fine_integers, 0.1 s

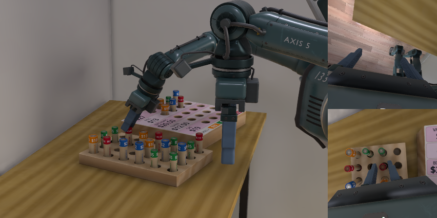R 617 -166 91, 47 -12 -87, -26 -97 0, 30. L 328 432 264, 0 0 -100, 0 -100 0, 110. Base. Camera 328 1312 583, 12 -95 -28, -99 -13 0
61666,-16614,9139,29569,-3888,7645,3026,32794,43195,26431,31404,-8,-4,11000,0,0,0

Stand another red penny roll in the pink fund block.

61579,-16565,7339,29576,-3890,7644,3026,32789,43188,26436,31403,-14,-4,11000,-15,-10,0
